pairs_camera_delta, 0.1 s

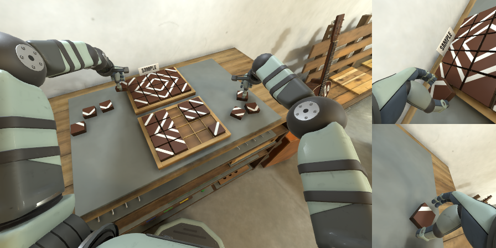R 269 -154 717, 0 63 78, 21 -76 62, 65, tips 13 0 105, 20 78 105, 5 78 105, -8 34 55. L -296 -181 700, 2 62 79, 16 77 -61, 45, tips 13 -10 105, 20 -68 105, 5 -68 105, -9 -35 48. Base. Camera 522, 0 -62 -79

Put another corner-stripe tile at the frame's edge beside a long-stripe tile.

R: position x=+0 y=+0 z=+0 grip=+1 thumb thumb_x=+0 thumb_y=+0 thumb_z=+0 index index_x=+0 index_y=+0 index_z=+0 middle middle_x=+0 middle_y=+0 middle_z=+0 ring ring_x=+0 ring_y=+0 ring_z=+0 | L: position x=+58 y=+23 z=-19 rotation rx=-1.1 ry=-1.6 rz=-4.5 grip=-15 thumb thumb_x=+1 thumb_y=-17 thumb_z=-2 index index_x=-1 index_y=+9 index_z=-1 middle middle_x=+0 middle_y=+8 middle_z=-2 ring ring_x=+0 ring_y=-1 ring_z=-1 | base forward=+0 left=+0 turn_left=+0.0
